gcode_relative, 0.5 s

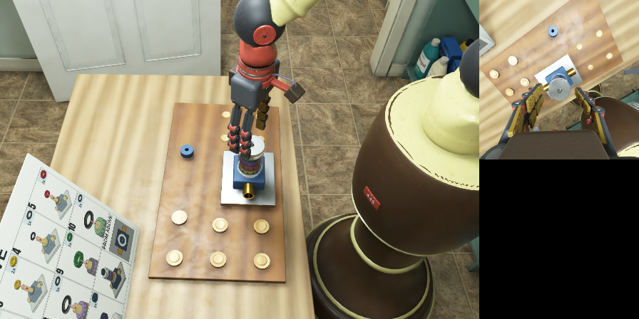R 491 -131 178, -1 0 -100, -83 -56 0, 71. Camera 777 374 864, -28 -53 -80, -91 42 4

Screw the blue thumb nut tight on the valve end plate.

G91 G1 X46.5 Y-58.3 Z14.2 A0.3 B-0.3 C34.8 S48.4
